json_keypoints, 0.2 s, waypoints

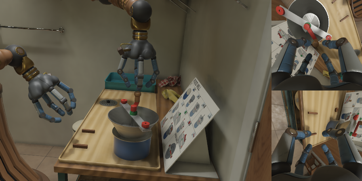R 511 -111 945, 59 18 -78, 72 -56 41, 60, tips 0 -39 179, 39 0 179, 0 40 179, -40 0 179. L 785 -1 1070, 3 0 -100, -95 -30 -3, 59, tips 0 39 179, 40 0 179, 0 -40 179, -39 1 179. Base. Camera 957 -901 1337, -19 93 -31, 97 22 6
{"right": {"points": [439.6, -132.4, 1039.2, 482.3, -88.1, 928.8, 539.3, -133.1, 961.6], "thumb": [0.0, -39.4, 178.6], "index": [39.3, -0.2, 178.6], "middle": [-0.3, 39.9, 178.7], "ring": [-39.7, -0.3, 179.0]}, "left": {"points": [781.5, -0.6, 1190.2, 747.3, -12.5, 1069.1, 822.8, 11.4, 1071.3], "thumb": [0.0, 39.3, 179.2], "index": [39.7, 0.1, 178.6], "middle": [-0.2, -39.6, 178.9], "ring": [-39.3, 0.5, 178.8]}, "base": [0.0, 0.0, 0.000]}

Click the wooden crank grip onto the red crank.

{"right": {"points": [439.4, -132.0, 1039.3, 482.2, -87.8, 928.9, 539.1, -132.7, 961.6], "thumb": [0.0, -39.3, 178.2], "index": [39.3, -0.2, 178.5], "middle": [-0.4, 40.0, 178.6], "ring": [-39.7, -0.2, 178.9]}, "left": {"points": [760.0, 41.1, 1197.6, 737.2, 29.3, 1073.8, 811.7, 55.8, 1083.2], "thumb": [0.0, 39.1, 179.0], "index": [39.8, 0.2, 178.6], "middle": [-0.3, -39.0, 178.7], "ring": [-39.5, 0.5, 178.8]}, "base": [-0.1, 0.0, 0.000]}
